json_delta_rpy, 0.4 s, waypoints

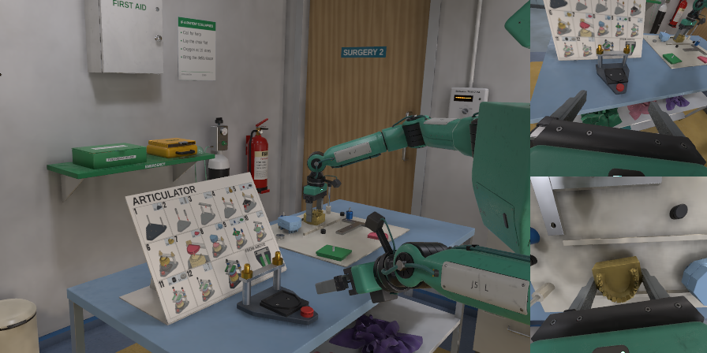R 533 -675 30, 1 -1 -100, 42 91 0, 75. L 466 192 156, 50 -71 -50, -82 -57 -1, 110. Base. Camera 537 1056 540, 10 -97 -21, -99 -11 3

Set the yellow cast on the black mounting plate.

{"right": {"position": {"x": 2.6, "y": 33.3, "z": 54.1}, "rotation": {"roll": 0.1, "pitch": 0.0, "yaw": 7.7}, "grip": 0.59}, "left": {"position": {"x": -0.2, "y": -0.2, "z": 0.1}, "rotation": {"roll": -0.1, "pitch": 0.0, "yaw": 0.0}}, "base": {"forward": -0.1, "left": -0.1, "turn_left": 0.0}}
